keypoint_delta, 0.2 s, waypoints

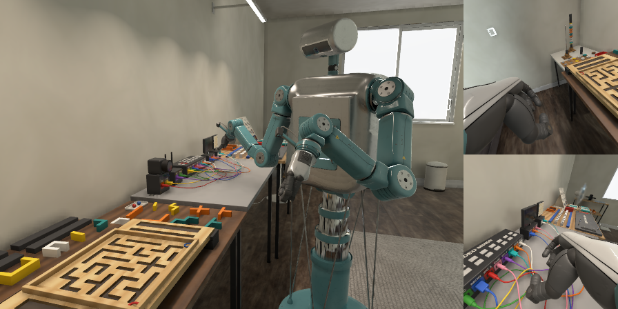R -74 286 1760, -54 83 12, 21 0 98, 27, tips 16 18 106, 16 75 108, 7 44 74. L 120 246 726, -42 91 4, 10 0 99, 10, tips 17 -29 106, 17 -65 108, 7 -44 74. Base. Camera 436, 0 18 98, 100 0 0

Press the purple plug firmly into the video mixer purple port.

R520485485501500495499500496t499500501i500500500m500500500 L500500500500500496500500505t500499500i500500500m500500500 B500500500
